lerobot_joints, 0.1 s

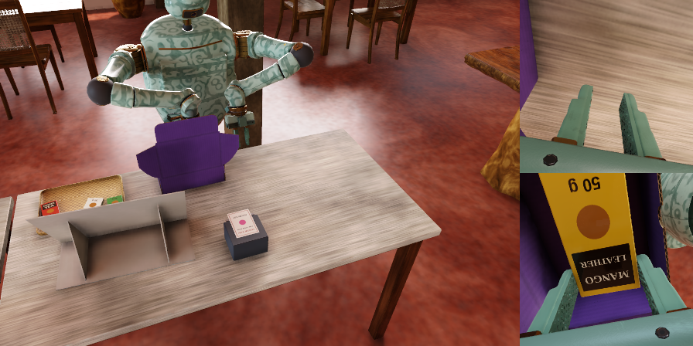R joints 106 27 -108 121 113 -88 30, 381 -83 120, -1 0 -100, -100 3 1, 57. L joints 111 29 -123 136 80 -84 138, 391 118 100, 36 -1 -93, 1 100 0, 28. Torso joints 286. Base. Camera 1643 -299 1020, -72 28 -63, 36 93 1
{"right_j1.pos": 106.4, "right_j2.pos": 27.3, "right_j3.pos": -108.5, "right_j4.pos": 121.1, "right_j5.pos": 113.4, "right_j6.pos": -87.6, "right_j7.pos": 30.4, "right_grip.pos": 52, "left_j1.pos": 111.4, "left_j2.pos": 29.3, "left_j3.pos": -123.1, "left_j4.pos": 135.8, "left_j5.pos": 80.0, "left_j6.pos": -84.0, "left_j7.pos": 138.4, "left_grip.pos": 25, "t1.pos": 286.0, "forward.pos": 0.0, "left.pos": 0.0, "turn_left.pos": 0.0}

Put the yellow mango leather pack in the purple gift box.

{"right_j1.pos": 105.2, "right_j2.pos": 18.8, "right_j3.pos": -107.2, "right_j4.pos": 113.7, "right_j5.pos": 114.3, "right_j6.pos": -87.4, "right_j7.pos": 30.5, "right_grip.pos": 45, "left_j1.pos": 111.4, "left_j2.pos": 29.1, "left_j3.pos": -123.0, "left_j4.pos": 135.8, "left_j5.pos": 80.0, "left_j6.pos": -84.1, "left_j7.pos": 138.5, "left_grip.pos": 25, "t1.pos": 286.1, "forward.pos": 0.0, "left.pos": 0.1, "turn_left.pos": 0.0}
